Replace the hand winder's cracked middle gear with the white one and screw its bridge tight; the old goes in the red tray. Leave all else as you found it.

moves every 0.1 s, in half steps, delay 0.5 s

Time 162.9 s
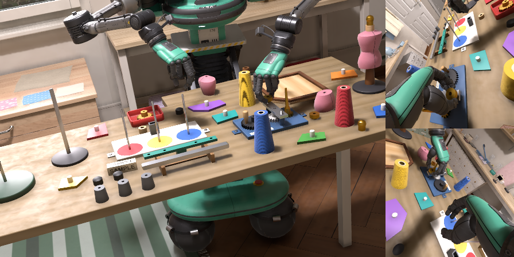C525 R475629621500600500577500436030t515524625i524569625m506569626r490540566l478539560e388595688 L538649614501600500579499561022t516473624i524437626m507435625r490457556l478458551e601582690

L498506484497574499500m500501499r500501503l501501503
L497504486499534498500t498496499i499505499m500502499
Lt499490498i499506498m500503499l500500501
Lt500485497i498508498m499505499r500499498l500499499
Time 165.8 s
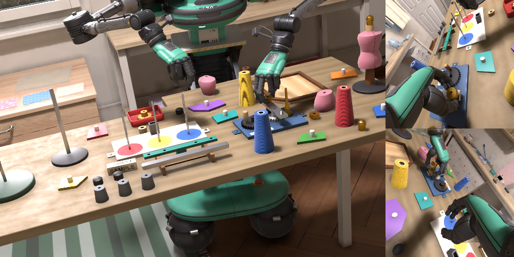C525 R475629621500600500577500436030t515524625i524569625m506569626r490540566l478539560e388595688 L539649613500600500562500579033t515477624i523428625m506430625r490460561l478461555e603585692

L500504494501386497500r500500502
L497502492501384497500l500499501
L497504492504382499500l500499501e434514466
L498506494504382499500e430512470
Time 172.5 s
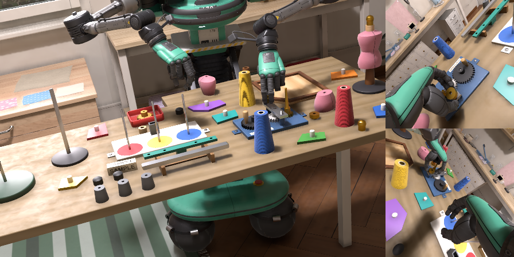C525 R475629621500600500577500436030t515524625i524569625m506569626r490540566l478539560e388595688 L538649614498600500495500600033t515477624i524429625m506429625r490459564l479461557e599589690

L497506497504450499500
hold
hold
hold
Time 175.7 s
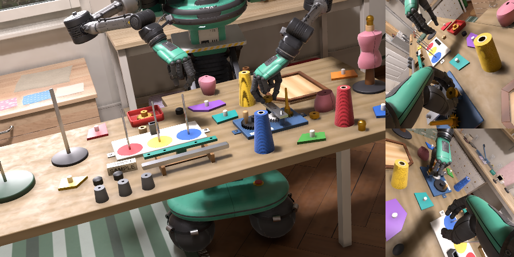C525 R475629621500600500577500436030t515524625i524569625m506569626r490540566l478539560e388595688 L539650613500600500600500500021t517471624i524435625m507434625r490457556l478458551e589595684

hold
L496504489501494497500t498485495i498507498m500508497
L497504491501482497500t499497499i499502499m500502499
L496504495502450499500t500501500i500499500m500499500
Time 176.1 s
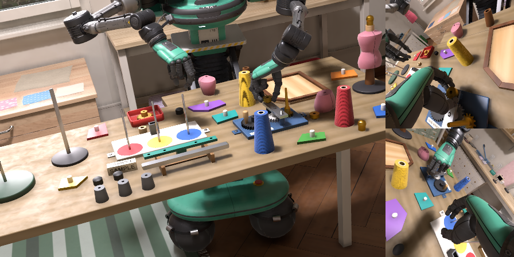C525 R475629621500600500577500436030t515524625i524569625m506569626r490540566l478539560e388595688 L539650613499600499584501446021t518470624i524434625m506434625r490457556l478458551e566592674

L497502497504418499500t500501500i500499500m500499500
L499502498504398499500t500501500i500498500m500497500e656506577
L499504498502388499500t501501500i500497500m500497500
L496504501503394501500t501502500i500497500m500496500
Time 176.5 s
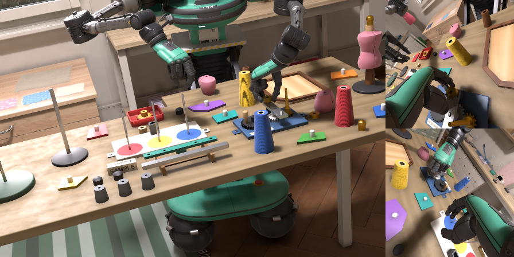C525 R475629621500600500577500436030t515524625i524569625m506569626r490540566l478539560e388595688 L539649613499600499584500446020t518470624i525434625m506435625r490457556l478458551e566592674

L494502502501406502500e585476565
L497504499500414500500
L497506499501418502500
L497506497503420501500
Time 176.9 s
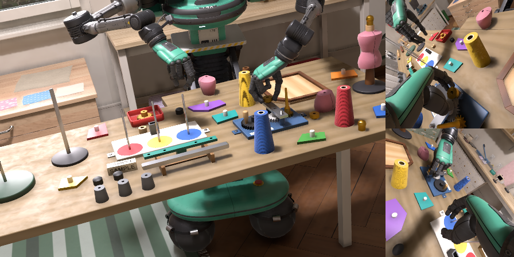C525 R475629621500600500577500436030t515524625i524569625m506569626r490540566l478539560e388595688 L538649613500600500600500495026t517474624i525433625m506433625r490457556l478458551e587594682

L497504497502418499500t499501500r500502504l500501503
L497504497502412499500i499500500r500501503
L498502494500406500500t498501500r500502507l501502506
L497504492502398499500r500501504l500501504
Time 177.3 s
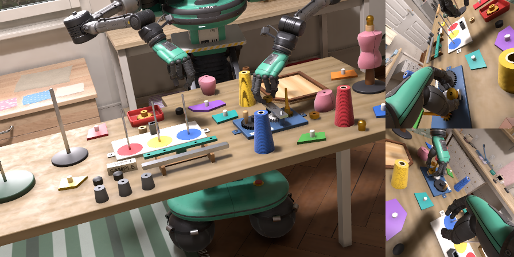C525 R475629621500600500577500436030t515524625i524569625m506569626r490540566l478539560e388595688 L538649613500600500578500563031t517476624i525430625m506429625r490457556l478458551e602590692

L498506494502388499500r500500504l500500503
L500504494501384497500t499501500r500500502l500500502
L499504492503382497500r500500502e440512464
L498506494504382499500r500500502e432510465
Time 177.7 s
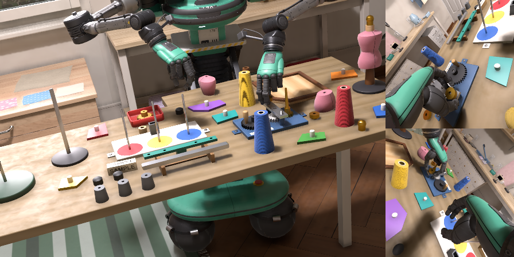C525 R475629621500600500577500436030t515524625i524569625m506569626r490540566l478539560e388595688 L538650614499600501528500596032t517476624i524430625m506429625r490458558l478459553e602588692

L498504494504382499500r500500502l501500501
L496504495503412497500r500501501
L497506497503460497500r500501501
Ll500501501
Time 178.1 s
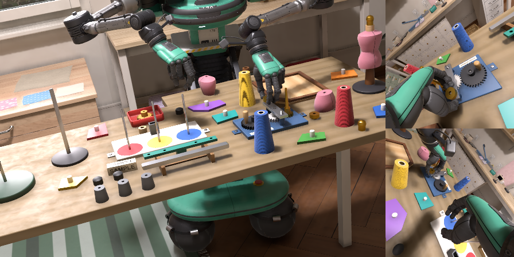C525 R475629621500600500577500436030t515524625i524569625m506569626r490540566l478539560e388595688 L538649614498600499451500587032t515477624i524430625m506429625r490459563l478460557e591592684

hold
Lm500501500
L496504495t500495500i500504500m500505500
hold
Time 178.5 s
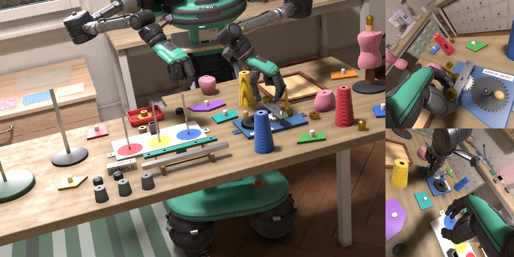C525 R475629621500600500577500436030t515524625i524569625m506569626r490540566l478539560e388595688 L538649613499600499404499527033t515477624i524430625m506429625r490459565l479460559e571595676

L496504495500502500500i500504500m500505500
L497504497500504500500t500501500i500499500m500501500
L497504497503506501500t501491498i499504499m500505498r500500498l501500499
L496504495503508501500t501483495i499508498m500509496r500500497l501500497
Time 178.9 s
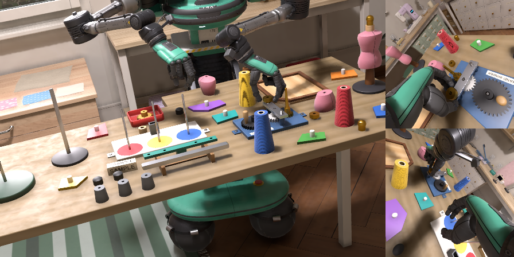C525 R475629621500600500577500436030t515524625i524569625m506569626r490540566l478539560e388595688 L538649613500600500403500523033t515477624i524430625m506429625r490460566l478461560e570595676

L498502494500536500500t502479493i499511497m500511495
L498502494498580501500i499511497r500500497l501500497e605480536
L498502494498606501500t502478492i498512496m499511495r500500497l501499497
L499502496498614501500t503475491i498513496m499512495
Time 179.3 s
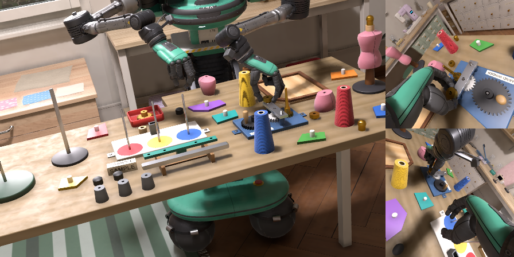C525 R475629621500600500577500436030t515524625i524569625m506569626r490540566l478539560e388595688 L538649614500600499403500524025t515473624i524433625m506433626r490460566l478461560e571595676

L497502497498616501500t504474490m499513495r500500497l500500498e619478569
L497502497498616501500l500500498
L497502497498612501500i498514496r500499497l500500498
L497502497498602501500l500499498e567478556
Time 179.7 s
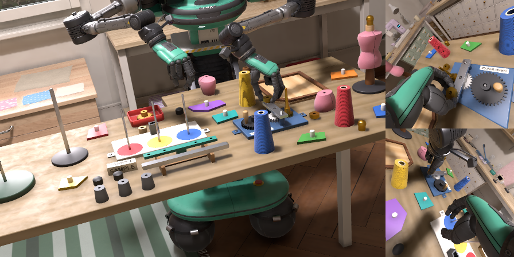C525 R474629621500600500577500436030t515524625i524569625m506569626r490540566l478539560e388595688 L538650614499600500415499552021t515471624i524434625m506435625r490460563l479461557e578594678

L496502495499594503500t503476491i498514496m501512495
L496502495499586503500t502478492i499513496m501511496r499499498l500499499
L496500495498582501500t502480493i499512496m500510496l500499499
L496502495498582501500t502482494i499510497m500509496r499499499
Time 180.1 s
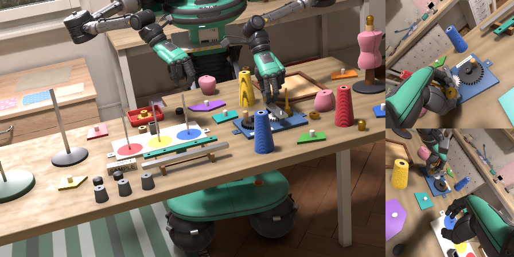C525 R475629621500600500577500436030t515524625i524569625m506569626r490540566l478539560e388595688 L538650614500600501483499599020t515470623i523434625m505435625r490460559l479461554e597590688

L496500495498584501500t502484495i499509498m500508497r500498499
L496500495498586501500i499508498m500507497l500499500e486538497
L496502495500594500500
L496502495500606500500
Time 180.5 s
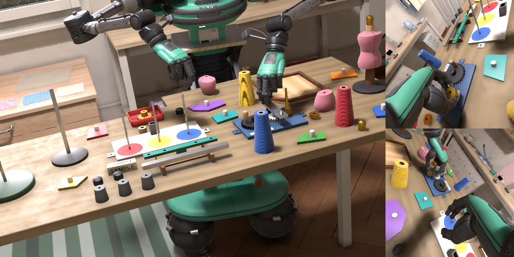C525 R475629621500600500577500436030t515524625i524569625m506569626r490540566l478539560e388595688 L539650614499600501551500586021t515470623i523434625m506435625r490459557l479460552e603588693

L495502493500608500500t501482494i499509497
L497504491500602500500t502479493i498511497m500508497
L496504489498590501500t501477492i498512496m500509496
L496504489500556500500t501475491i498513496m500510496
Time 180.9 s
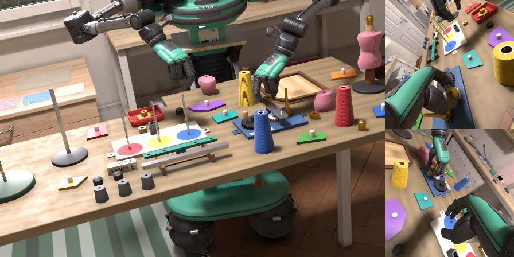C525 R475629621500600500577500436030t515524625i524569625m506569626r490540566l478539560e388595688 L539650613500600500591500541021t515471624i524434625m506436625r490457556l478459551e599593690

Lt501474490i498514495
hold
Lt500475491i498513496
Lt500482494i499510497m500507497
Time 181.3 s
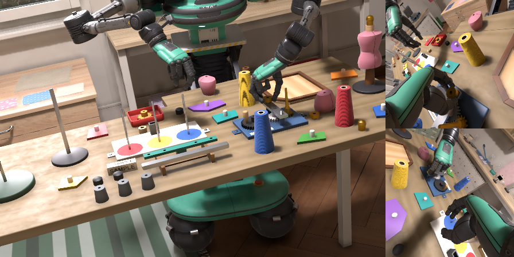C525 R475629621500600500577500436030t515524625i524569625m506569626r490540566l478539560e388595688 L538650613499600500594501466021t516471624i524434625m506436625r490457556l478458551e577595678

L497502491501496497500t500494498i500503499m500502499e557498511
L497502491501484497500t500501500i500499500m500499500
L498502494502448499500t500501500
L501502497502414499500t500501500i500498500m500498500
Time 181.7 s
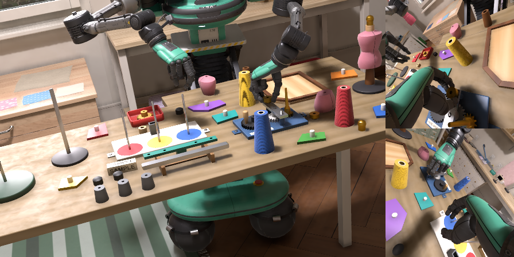C525 R475629621500600500577500436030t515524625i524569625m506569626r490540566l478539560e388595688 L538650613498600500583501445020t516471624i523434625m506437624r490457556l478458551e564593674

L503502501502394499500t500501500i500497500m500497500e662508581
L501502502502386499500t501501500i500496500m500496500
L496504501503394501500i500498500
L496506499501408502500t500502500m500497500r500501502l500501501e583478563
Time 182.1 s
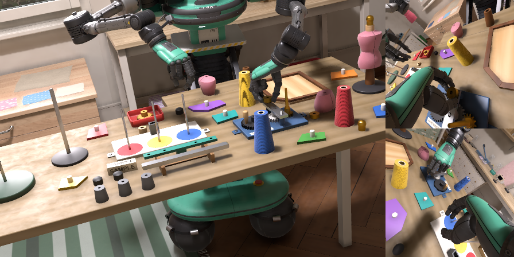C525 R475629621500600500577500436030t515524625i524569625m506569626r490540566l478539560e388595688 L538650613499600499586500449023t516472624i524434625m506436625r490457556l478458551e568592675

L497506497500416500500l500500503
L499506496503418501500
L499504496503418501500t499501500r500503504l501502504
L497504499500418500500r500502506l500501503
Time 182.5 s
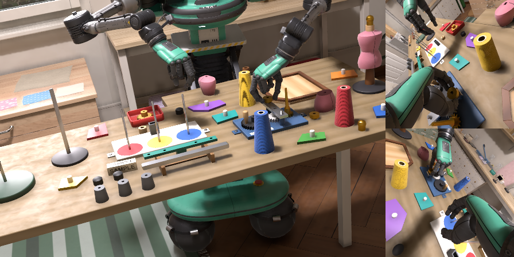C525 R475629621500600500577500436030t515524625i524569625m506569626r490540566l478539560e388595688 L539649613501600500598500519028t516475624i524431625m506433624r490457556l478458551e594594686

L497504497500412500500m500499500l501503504
L496504495502404499500m500499501r500500504
L498504494502396499500l501501503
L500504494502388499500r500500502
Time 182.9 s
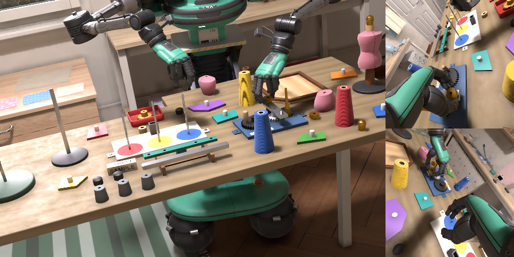C525 R475629621500600500577500436030t515524625i524569625m506569626r490540566l478539560e388595688 L538650613500600500567500574031t516476624i524430625m506430625r490458558l478458553e603589693

L500506494502384499500
L497506492503382497500e438512463
L498506494503382497500e430510466
L498504494504384499500
